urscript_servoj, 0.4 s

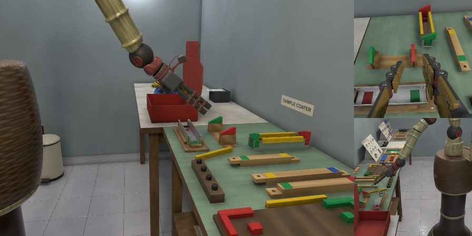R joints -2 4 96 46 52 -24 147, 723 -66 158, 71 -30 -63, -39 -92 -1, 40. Torso joints 406. Base. Camera 135 -795 374, 53 80 -27, 84 -55 1
servoj([-0.0320, 0.0767, 1.6756, 0.8112, 0.9132, -0.4186, 2.5650])
rq_move(178)
set_torso([0.406])
set_base([0.000, 0.000, 0.0000])

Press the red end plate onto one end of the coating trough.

servoj([-0.0167, 0.1765, 1.5986, 0.7943, 0.8834, -0.4148, 2.5834])
rq_move(213)
set_base([0.000, 0.000, -0.0001])
